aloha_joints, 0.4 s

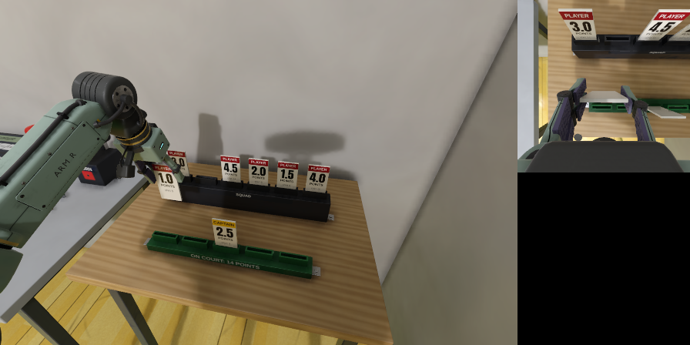R joints -89 96 64 95 -95 -92 -8, 689 336 200, 41 0 -91, -1 -100 0, 57. Torso joints 595. Camera 243 17 544, 81 15 -56, 19 -98 0
[-1.548, 1.670, 1.113, 1.659, -1.657, -1.602, -0.142, 0.48, 0.595]

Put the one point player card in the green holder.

[-1.703, 1.575, 1.133, 1.830, -1.641, -1.586, -0.130, 0.44, 0.593]
